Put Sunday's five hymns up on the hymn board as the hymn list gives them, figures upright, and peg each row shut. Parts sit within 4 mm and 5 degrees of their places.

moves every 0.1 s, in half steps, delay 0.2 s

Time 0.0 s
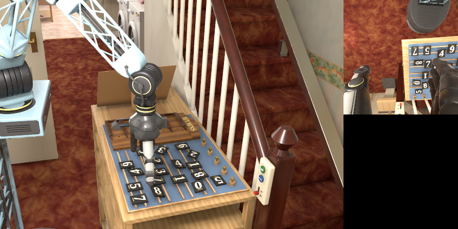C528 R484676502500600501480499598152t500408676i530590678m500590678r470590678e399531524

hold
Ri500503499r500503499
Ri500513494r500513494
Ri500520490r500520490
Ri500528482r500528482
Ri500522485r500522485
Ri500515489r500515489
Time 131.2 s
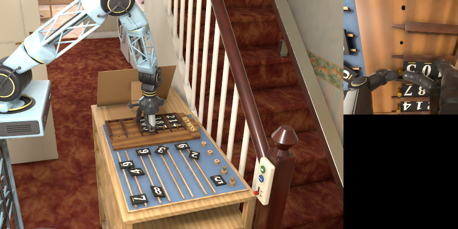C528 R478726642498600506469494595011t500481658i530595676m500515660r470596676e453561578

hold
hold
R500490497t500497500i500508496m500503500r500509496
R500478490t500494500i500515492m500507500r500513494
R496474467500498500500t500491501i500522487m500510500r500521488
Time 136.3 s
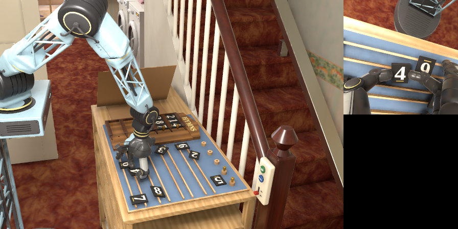C528 R469731564486599505452489587037t500468658i530606671m500528660r470607670e439562518

R497464541500576497500i500500499m500495498r500500499
R498476551500586497500
R499486552499588496500i500502499m500494498r500502499
R496492549500586497500t500504499i500499501r500499501
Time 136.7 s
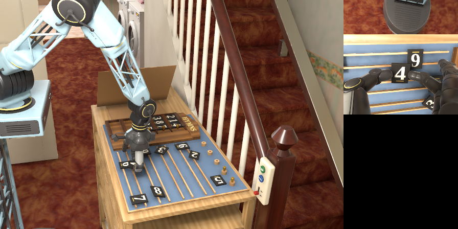C528 R468724570491599510492490599037t500468658i530602672m500528660r470602672e435552528

R498496545500580497500i500498502r500497502
R497498541499572498500i500497502
R499498540499568498500i500497502r500497501
R497498541499566498500
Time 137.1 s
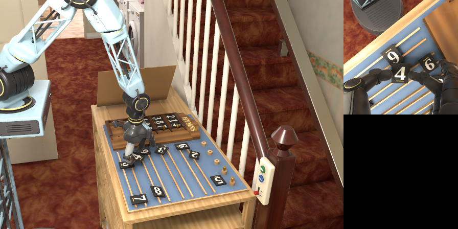C528 R468723580499599512549490587037t500468658i530602673m500528660r470602673e436546547

R499500540499564498500
R499500540499564498500
R499500540497564500500
R499498540497566500500
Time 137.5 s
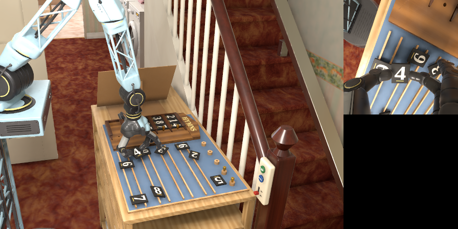C528 R468723587504599511580491559037t500468658i530600674m500528660r470599674e436543560

R498498542497566500500
R498500542497568500500
R498500542497568500500
R497500544497570500500
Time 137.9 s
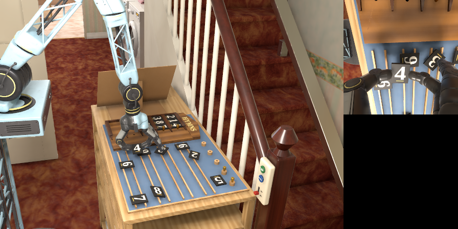C528 R468723596508600505599492510037t500468658i530600674m500528660r470600673e434542584

R498500545498572501500
R499500547498574501500
R501500546498576501500
R499500550498576501500
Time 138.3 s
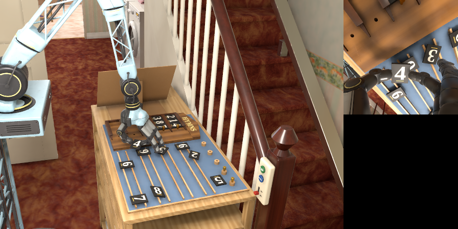C528 R467723604508600500591493460037t500468658i530600674m500528660r470600673e430542602

R499502552498578501500
R499506552500574503500
R498510542500564503500
R501510530498548501500
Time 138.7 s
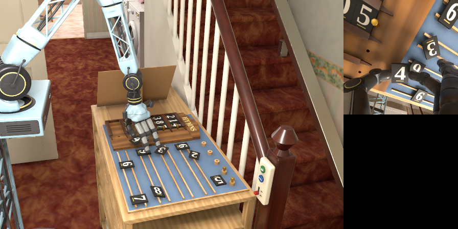C528 R467723614505600495556493418037t500468658i530600674m500528660r470600673e424546621

R500506516498526501500
hold
R500500497m500495498
Rt500502499i500503498m500496499r500503499
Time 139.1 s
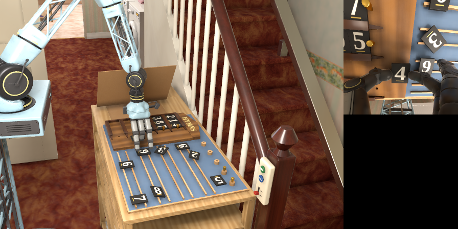C528 R467725620502600493530493405037t500468658i530600674m500528660r470600673e421549629

Ri500506496r500506497
Ri500507496r500508496
R498508501i500507496
R497522503r500505497
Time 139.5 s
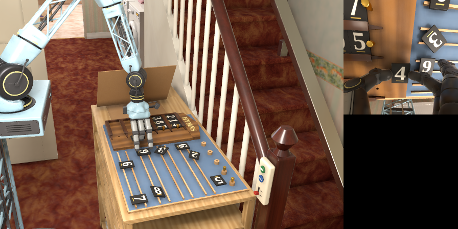C528 R467725619502600493531493405037t500468658i530603672m500528661r470603672e421549628

R497528503500502500500
R498524501
R500512500i500502499r500501499
R500506500
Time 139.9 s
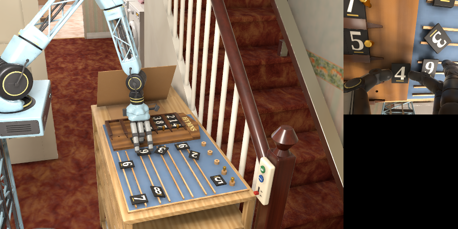C528 R466729620502600493530493405037t500468658i530608669m500528661r470609669e425552629

Rt500501499i500501500m500498499
Rt500499500i500498501m500501500
Ri500498501
Rt500499500r500500501
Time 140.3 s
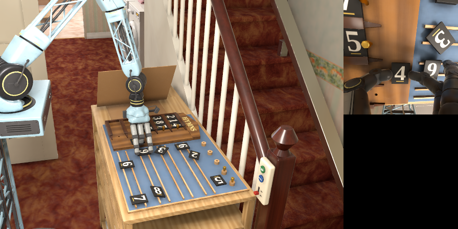C528 R467731620502600493530493405037t500468658i530611668m500528661r470610668e425552629

Rt500497500i500505496m500504500r500505497
Rt500495500i500511492m500506500r500509494
Rt500496500i500513491r500511492
Rt500498500i500510492r500510492
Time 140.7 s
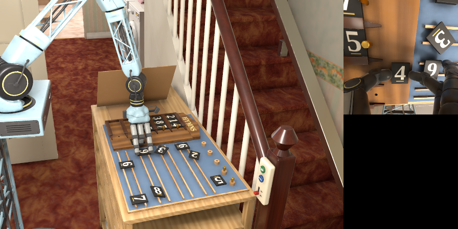C528 R466731620502600493530493405039t500467658i530609669m500529661r470611668e425552629

Ri500506495
Ri500503497r500503497
Ri500503498r500504496
hold
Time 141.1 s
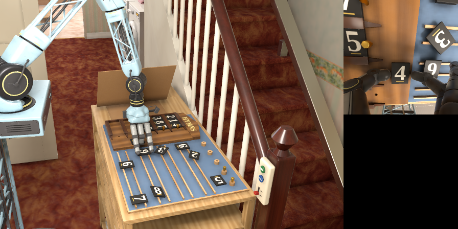C528 R466731620502600493530493405047t500464658i530622659m500534661r470621660e425552629

hold
R500484500
R499468498500496500500
R499464498500480500500
R499472498499462498500t500501500m500499499r500504496
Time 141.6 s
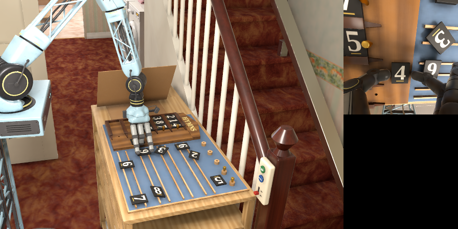C528 R467729620502600493530493405047t500464658i530625657m500534661r470621660e423550629

R500486500497440500500m500498499r500503497
R500494500496422498500t500502500i500496503m500495499r500500499
R499500498496408498500t500499501i500500499m500499500r500504496
R499500498497402497500t500501499i500499501m500497499r500504496
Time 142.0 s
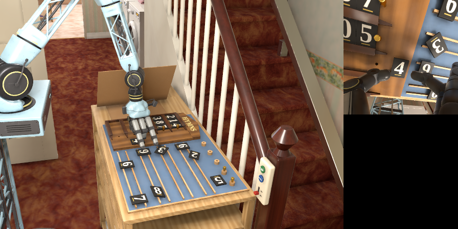C528 R466724620504600493553492415046t500464658i530625657m500534660r470621661e421547626

R499498498499400498500t500501500i500503498m500501500r500503497
R499498498500400497500t500501500
R497500497500398497500
R497500497500398497500
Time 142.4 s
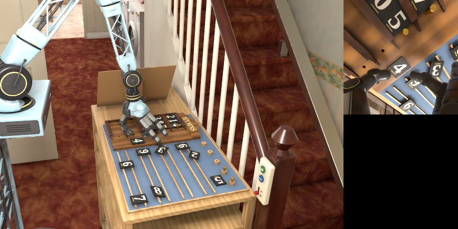C528 R466724620510599496594490468043t500465658i530624657m500531659r470618663e424544617

R499500496500400497500i500501499
R499500496502402499500r500506495
R499500496502408499500
R502500496503414500500i500502498
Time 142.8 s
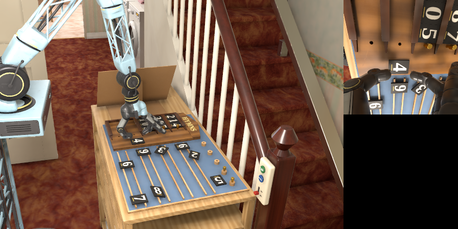C528 R466724620512599505587487547043t500465658i530623658m500532660r470616665e431543601

R500500497503420500500r500505496
R502500496503426500500r500505496
R500500497503428500500r500505496e533520398
R502502499503430500500r500504496
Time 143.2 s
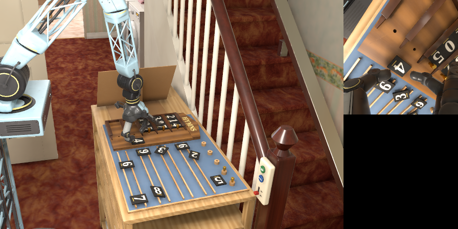C528 R466723620508599512550486586043t500465658i530623659m500532660r470619662e436544588

R503502497504432502500r500503497
R502504499503436503500
R502510499503442503500
R500518500501454502500
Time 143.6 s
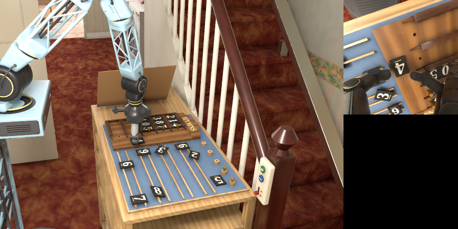C528 R466723620501599516501484599043t500465658i530623659m500532660r470623658e442549569

R499526498501476502500
R498524501
R500518503
R498510507
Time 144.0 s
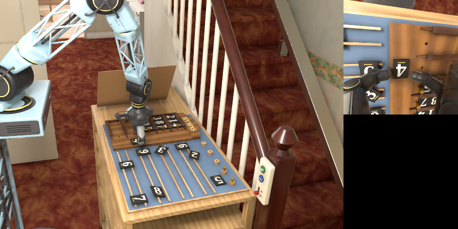C528 R466727619494599516469483594043t500465658i530623659m500532660r470624657e449557558

R494504515
R492500525
R489500537
R485500548
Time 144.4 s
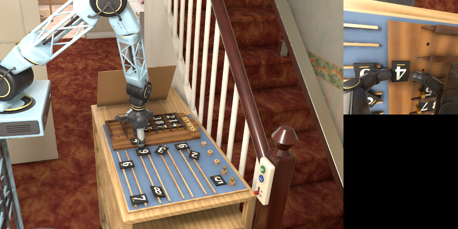C528 R465729621494598516470483594043t500465658i530623659m500532660r470624657e450558561

R483500558
R480498560
R482498554
R486498543502500499500
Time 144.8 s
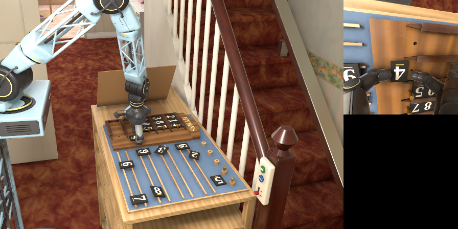C528 R462729632494599516470483594043t500465658i530623659m500532660r470624657e450557573

R490500529
R494500518
hold
R500500503
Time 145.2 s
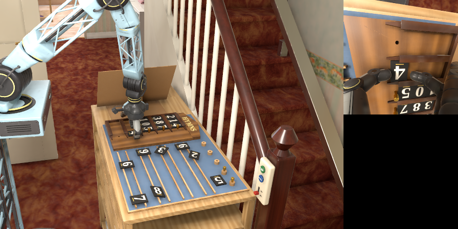C528 R459729640495598517470483594043t500465658i530623659m500532660r470624657e449557579

hold
hold
R500488500t500498500m500502501
R499476493
R503468472m500502500
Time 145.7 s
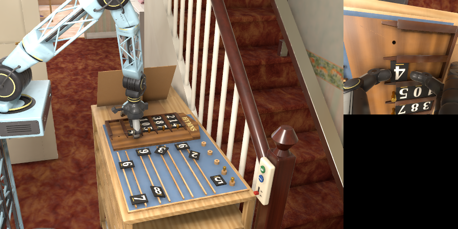C528 R459729640495598517470482594043t500465658i530623659m500532660r470624657e449556579

R507470445497500500500
R512480413
R515488392497500500500
R517496378497500500500
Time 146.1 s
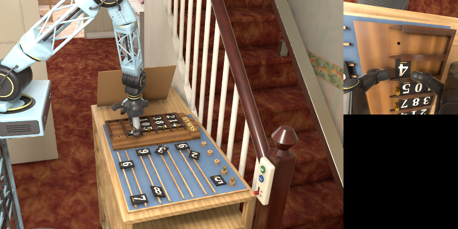C528 R460724635495599516470483594047t500464658i530623659m500534660r470625657e446553573

R518500377496500501500
R515502376494500499500e481500410
R515500376e476498414
R517500378496500498500e471498417
